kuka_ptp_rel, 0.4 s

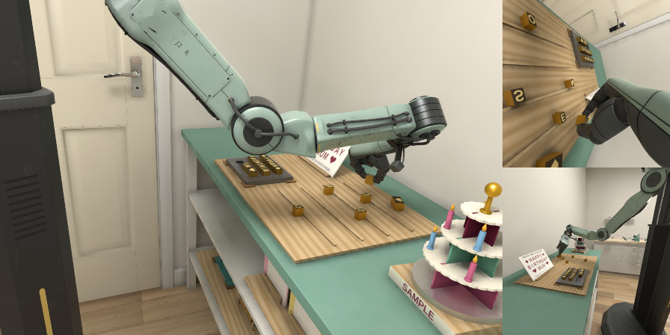R joints 42 37 65 50 -105 -132, 641 -276 78, 52 5 -85, -3 100 4, 7, tips 20 38 148, 21 74 150, 9 53 80, -13 50 71. Torso joints 635. Base. Camera -246 -674 452, 68 63 -38, 70 -71 6

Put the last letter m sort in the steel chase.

PTP_REL {A1 -2.20, A2 -11.91, A3 21.65, A4 -0.93, A5 5.91, A6 18.25}
GRIP(0.0)
SET_middle({middle_x 0.1, middle_y 1.1, middle_z -3.2})
SET_ring({ring_x 0.0, ring_y 1.0, ring_z -3.2})
